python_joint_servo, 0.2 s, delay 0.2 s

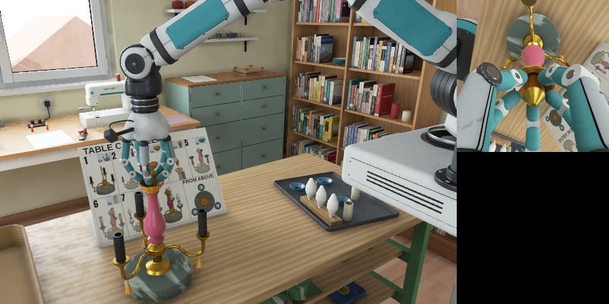R joints -54 45 76 0 59 80, 444 522 290, 0 0 -100, 89 -45 0, 33, tips 0 -24 146, 23 -8 146, 14 20 146, -14 20 146, -23 -8 146. Torso joints 850. Base. Camera -332 748 628, 82 -46 -34, -49 -87 -1
arm.servo_j([-0.935, 0.787, 1.327, 0.002, 1.024, 1.405])
arm.gripper.move(0.033)
arm.move_thumb(0.000, -0.024, 0.146)
arm.move_index(0.023, -0.008, 0.146)
arm.move_middle(0.014, 0.020, 0.146)
arm.move_ring(-0.014, 0.020, 0.146)
arm.move_little(-0.023, -0.008, 0.146)
torso.move(0.850)
base.move(0.000, 0.000, 0.000)

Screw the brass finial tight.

arm.servo_j([-0.934, 0.788, 1.323, 0.001, 1.028, 0.538])
arm.gripper.move(0.034)
arm.move_index(0.024, -0.008, 0.146)
arm.move_middle(0.014, 0.019, 0.146)
arm.move_little(-0.024, -0.008, 0.147)
